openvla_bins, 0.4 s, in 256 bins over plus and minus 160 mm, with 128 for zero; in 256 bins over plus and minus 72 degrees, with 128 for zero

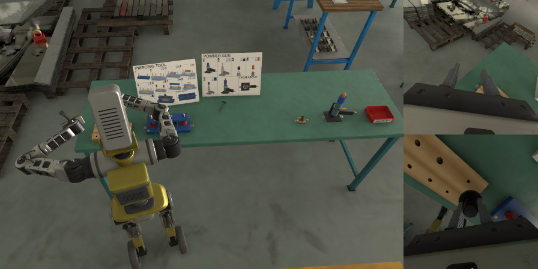R -498 -91 1848, 1 61 79, 58 -65 49, 30. L -756 -77 1679, -54 -19 82, 77 -51 39, 48. Base. Camera 1518, -1 -61 -79

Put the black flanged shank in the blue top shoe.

180 136 89 127 111 106 1 128 128 128 128 128 128 111 128 128 128
